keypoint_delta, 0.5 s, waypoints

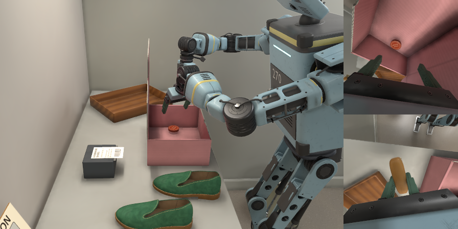R 92 548 1502, 2 100 -6, 41 -6 -91, 28. L 35 555 1222, -21 88 42, -88 2 -48, 98. Base. Camera 713, 2 43 90, 100 -4 0

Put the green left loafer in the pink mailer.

R437516320492498483510501530 L501494317525519423464510495 B500500500
